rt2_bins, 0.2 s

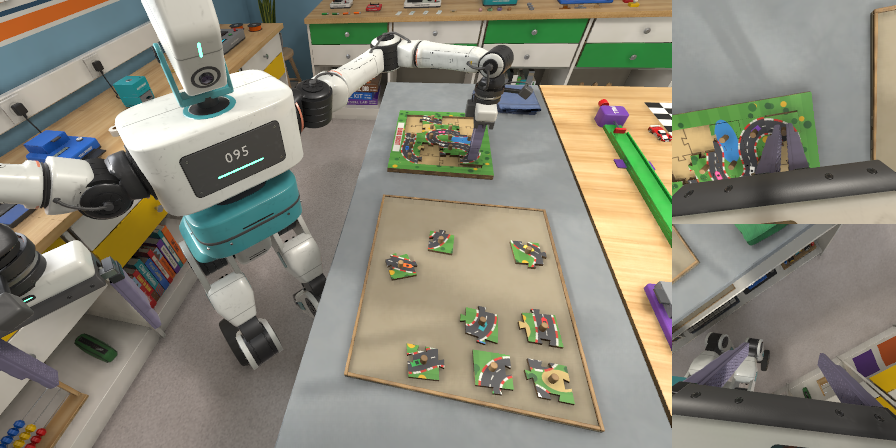R 341 -319 195, 0 0 -100, 0 -100 0, 128. L 262 629 43, 0 0 -100, 63 -77 -1, 10. Base. Camera 726 -144 628, -60 36 -71, 58 81 -8

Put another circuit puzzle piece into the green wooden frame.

0 128 128 128 128 128 128 0 128 128 125 128 128 128 254 128 128 128
